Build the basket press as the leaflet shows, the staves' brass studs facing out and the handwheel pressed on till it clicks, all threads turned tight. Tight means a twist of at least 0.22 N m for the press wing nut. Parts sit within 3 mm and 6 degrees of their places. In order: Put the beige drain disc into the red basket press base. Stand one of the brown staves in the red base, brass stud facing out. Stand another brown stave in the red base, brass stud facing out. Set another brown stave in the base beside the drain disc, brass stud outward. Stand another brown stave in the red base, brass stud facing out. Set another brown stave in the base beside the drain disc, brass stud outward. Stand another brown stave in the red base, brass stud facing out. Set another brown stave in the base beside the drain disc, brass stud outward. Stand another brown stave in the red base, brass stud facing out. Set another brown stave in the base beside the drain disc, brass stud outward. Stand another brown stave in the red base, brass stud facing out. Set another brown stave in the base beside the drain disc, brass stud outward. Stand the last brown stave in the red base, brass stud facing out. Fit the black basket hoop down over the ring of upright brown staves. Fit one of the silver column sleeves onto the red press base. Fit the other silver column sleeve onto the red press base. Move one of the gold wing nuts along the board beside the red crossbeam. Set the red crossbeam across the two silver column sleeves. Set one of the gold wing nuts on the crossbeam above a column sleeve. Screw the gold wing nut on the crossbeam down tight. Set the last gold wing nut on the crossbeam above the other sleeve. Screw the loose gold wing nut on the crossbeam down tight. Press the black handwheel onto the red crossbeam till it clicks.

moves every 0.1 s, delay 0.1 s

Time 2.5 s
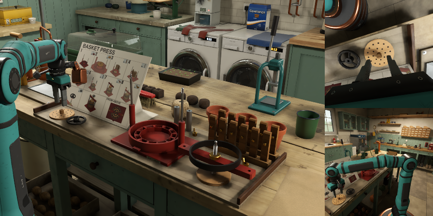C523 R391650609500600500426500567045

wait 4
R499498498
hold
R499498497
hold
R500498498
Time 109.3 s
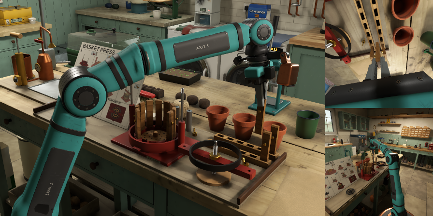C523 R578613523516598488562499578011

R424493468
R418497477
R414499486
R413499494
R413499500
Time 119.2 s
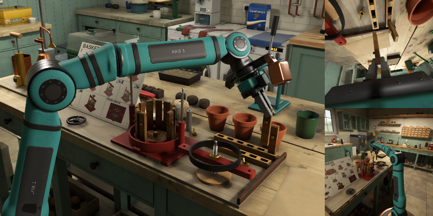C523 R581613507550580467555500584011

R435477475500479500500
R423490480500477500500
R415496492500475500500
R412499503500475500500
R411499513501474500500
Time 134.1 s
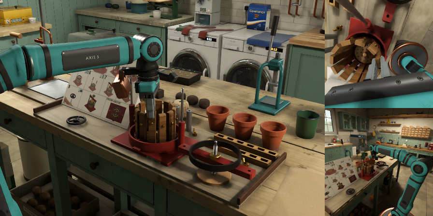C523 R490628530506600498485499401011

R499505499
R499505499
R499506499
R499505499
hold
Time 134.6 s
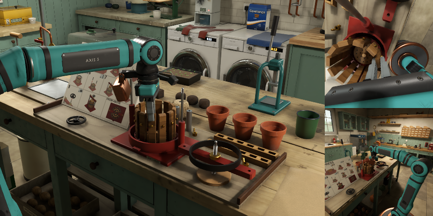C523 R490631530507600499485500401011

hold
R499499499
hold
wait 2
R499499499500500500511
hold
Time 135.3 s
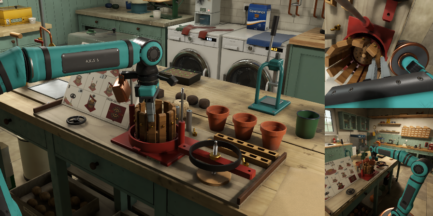C523 R490631530507600499485500401012

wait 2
R500498500
R500490500
R500480499
R503467494500501500500
R509458486500503500500
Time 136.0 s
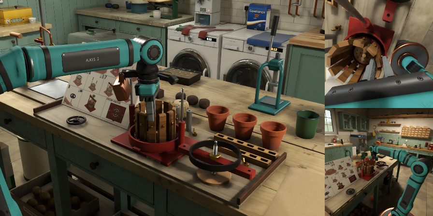C523 R490629530507600499485500401022

R521459470500506501500
R534468454500509502508
R544483439500511502500
R550497432500513502500
R551508429500515502500
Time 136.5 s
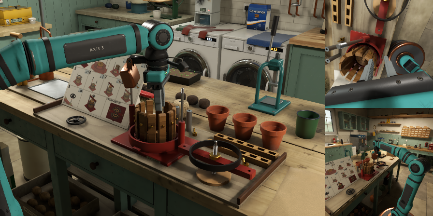C523 R499616518505600499477500403030

R551516428500516502500
R551524429500515502500
R549531431500514502500
R544537439500512502500
R536540449500510501500
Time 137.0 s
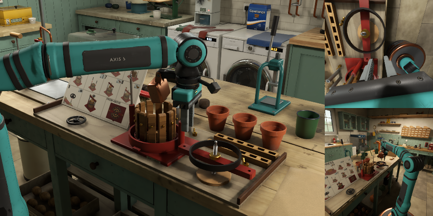C523 R520622490501600499458500409030

R524537465500507501500
R513531480
R505520492
hold
hold
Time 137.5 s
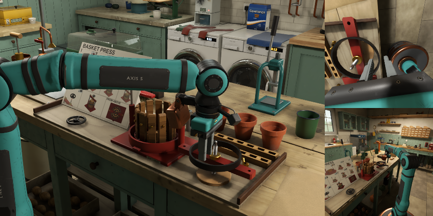C523 R530635476499600500450499414030

R499500500
hold
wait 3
R498499501
hold
hold
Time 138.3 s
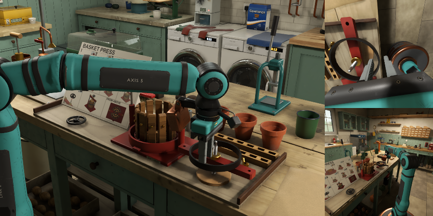C523 R530637476499600500450499414030

hold
R498504502
R498509503501500499500
R498513503
R498514501
R498512500
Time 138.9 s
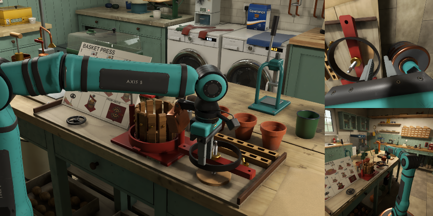C523 R530640477500600500450500414030

R499509500500500500470
hold
hold
hold
R498499500
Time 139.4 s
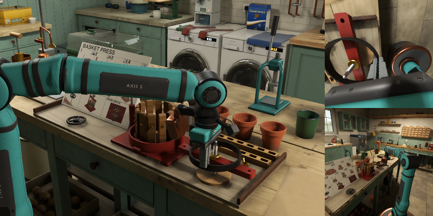C523 R530643477500600500450500414004

R498490500
R499477500
R499456501
R499438502
R496424505
R492417509
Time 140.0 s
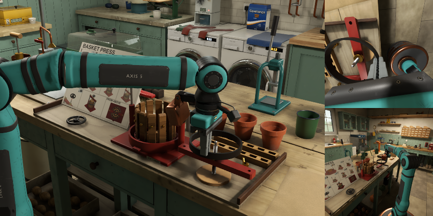C523 R529630477499600500450500413004

R485416517
R477419525
R469426535
R462433543
R456442549
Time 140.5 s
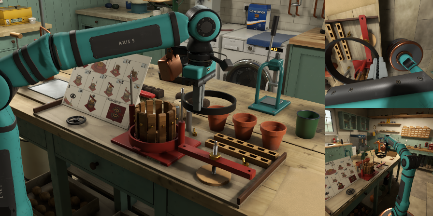C523 R521596487500600500450499414003

R452450554
R448462559
R445473562
R443488564501500500500
R443504563
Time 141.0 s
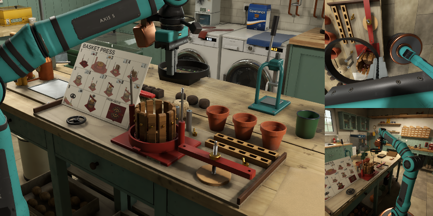C523 R501582510500600499450499414003

R448526558
R454545550501500500500
R467564536
R478574523
R488575511
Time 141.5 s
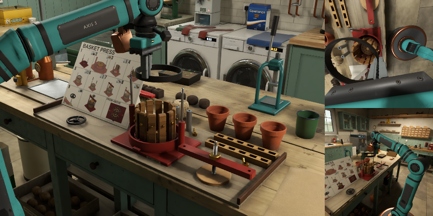C523 R485596528500600498450499414003

R494568504
R497552501501500500500
R498535500
R499518500
R499508499
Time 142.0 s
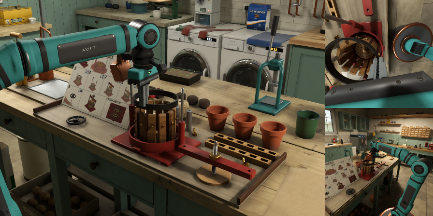C523 R483619530499600499450498414003

hold
R499499499
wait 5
R500498499501500499500
hold
hold
hold
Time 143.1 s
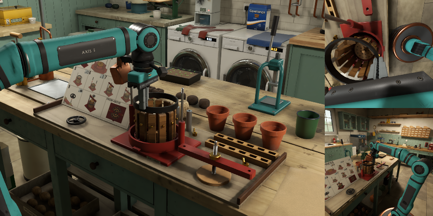C523 R483620530499600499450499414003

hold
R498498499503500499500
R498498499504500498500
R498500499504500498500
R499503499503500498500
R499505500
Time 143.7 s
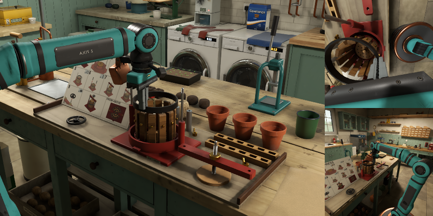C523 R483620529501600502450502414003

R499505500
R499504500
R499505499
R499505499
R499505499
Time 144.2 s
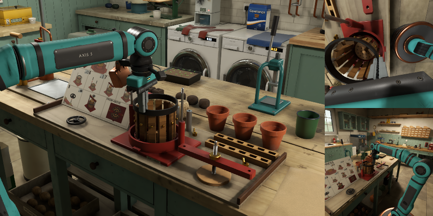C523 R483623529501600503450503414003

R499505499
R499505499
hold
hold
hold
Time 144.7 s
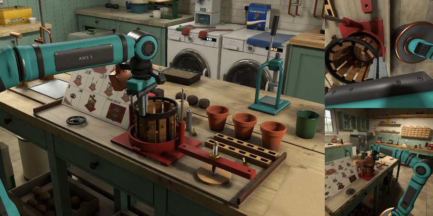C523 R483626529501600503450503414003

hold
R500499500500500500522
hold
hold
hold
R499493500
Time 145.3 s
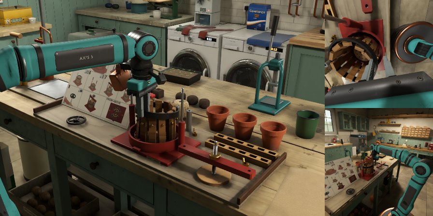C523 R483626529501600502450502414025

R500484500
R506474507
R516467517
R530468532500500500517
R542475545
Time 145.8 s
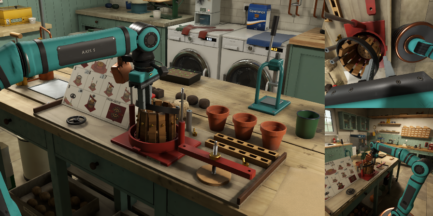C523 R486618532501600502450503414026

R551485554499500500500
R555495559499500501500
R556506560
R556515560499500501500
R553527556
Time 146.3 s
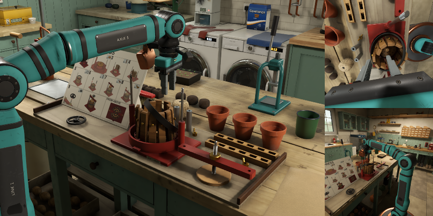C523 R506614554500600501449501414042

R549538552499500500500
R540547542
R528552530
R516547517
R507537508
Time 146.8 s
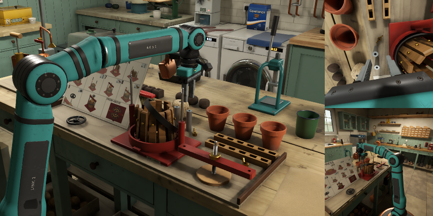C523 R523631572499600500449499414042

R502523502500500500500
hold
R499504499
hold
hold
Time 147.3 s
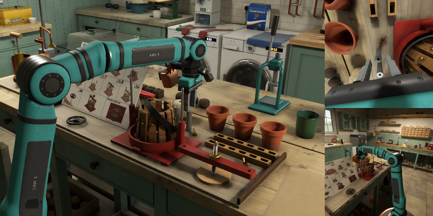C523 R524639573499600499449499414042

hold
R499488499499503500500
R497477497497508502500
R491465493493518504500
R483460487490527508484
R474461481487536511500
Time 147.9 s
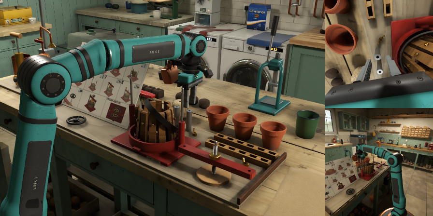C523 R524634572497600497443496418042

R467465477486542514500
R463471475487545517500
R460477476489547519500
R458482476493547520500
R457485477497547519500
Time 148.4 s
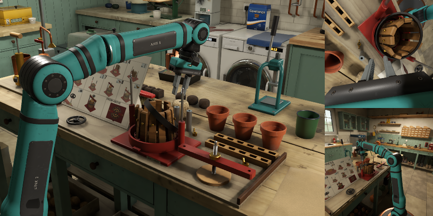C523 R512621565474596488412472461026

R456488476500545519500
R456490476502543520500
R458494478501537519500
R464498480500530517500
R474502486500519512500
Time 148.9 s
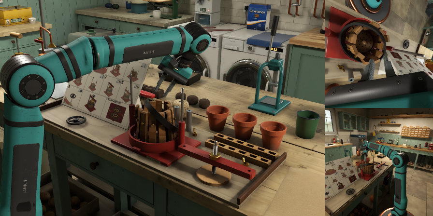C523 R495617556448585511417447516026

R485505491500511507500
R493505496
hold
hold
hold
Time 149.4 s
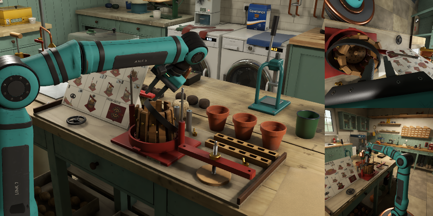C523 R488618552442579521427439530026

R495504501
R491509502
R488512503
R488512503
R491509502
R494506501
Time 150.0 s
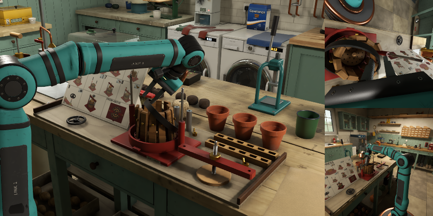C523 R485622553442579520427439530026

R496503500
hold
hold
R499498500500500500474
hold
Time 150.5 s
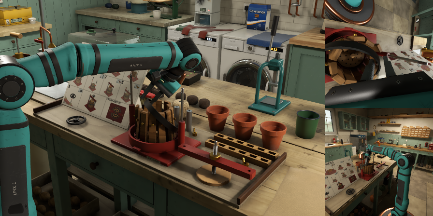C523 R484624553442579520427439530026

hold
R499499499
R499499499500500499500
R499498499501500498500
R498497499501500496500
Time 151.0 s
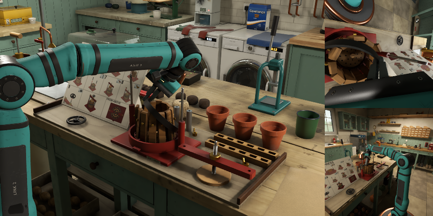C523 R484624553442579520427439530005

R497495499502500494500
R497494500502500492500
R496493500502500491500
R496493500502500490500
R495492500503500489500
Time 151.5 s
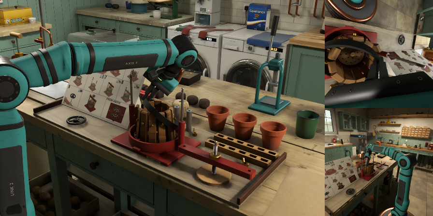C523 R483623554448582522423443529005

R495491500503500487500
R496491500504500486500
R496491500504500484500
R497492499504500483500
R497493499504500482500
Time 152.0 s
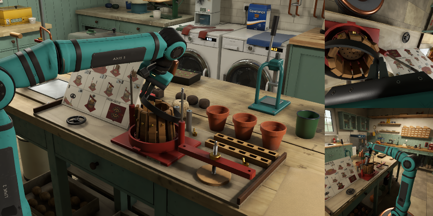C523 R482620554462589526414456526005

R497493499505500482500
R497493498505500482500
R497493497505500482500
R497493497504500482500
R497493498504500482500
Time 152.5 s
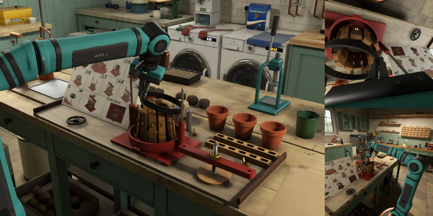C523 R481618554486594533406478524005

R497493498504500484500
R498494498503500486500
R498494498503501488500
R498496498502501490500
R498496498502500493500
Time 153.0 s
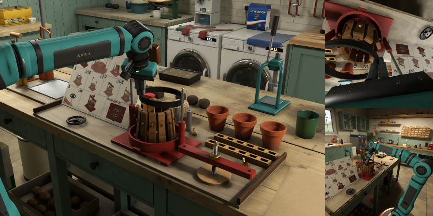C523 R480616553503593536403494523005

R498496498
R499498499500500497500
hold
R499498499
hold
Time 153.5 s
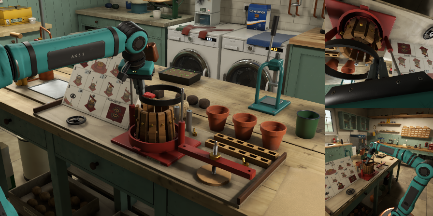C523 R480616553509592538403500524005

hold
R499486499
R499473499
R500453499
R500440500
